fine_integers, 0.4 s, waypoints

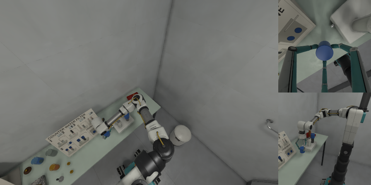R 475 29 878, 1 1 -100, -91 -42 -1, 52, tips 0 -33 198, 27 16 199, -29 17 199. Base. Camera 40 -51 1962, 47 -37 -80, -62 -79 0
47543,2877,87814,-26444,16815,-40,5232,0,-3251,19833,2748,1619,19889,-2879,1669,19902,0,0,0

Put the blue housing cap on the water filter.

47007,-2318,99008,-28780,12585,-1,3723,0,-1437,19426,246,129,19090,-277,77,19096,8,-16,0
